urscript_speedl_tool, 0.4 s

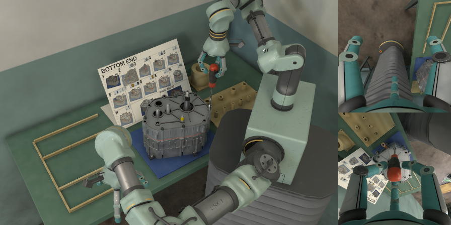R 172 905 1145, 0 100 0, -49 0 -87, 37, tips 0 -26 147, 23 13 147, -23 13 147. L -139 983 646, 0 100 1, -85 0 52, 142, tips 0 82 146, 71 -41 147, -71 -41 147. Base. Camera 1295, 0 70 71, 100 0 0

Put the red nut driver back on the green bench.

speedl(in_tool([0.000, 0.000, 0.000, 0.00, 0.00, 0.00]), a=5) # right
rq_move(204) # right
set_thumb([0.000, 0.012, 0.002]) # right
set_index([-0.014, -0.009, 0.000]) # right
set_middle([0.010, -0.006, 0.000]) # right
speedl(in_tool([0.000, 0.000, 0.000, 0.00, 0.00, 0.00]), a=5) # left
rq_move(0) # left
set_thumb([0.000, 0.000, 0.000]) # left
set_index([0.000, 0.000, 0.000]) # left
set_middle([0.000, 0.000, 0.000]) # left
set_base([0.000, 0.000, 0.000])
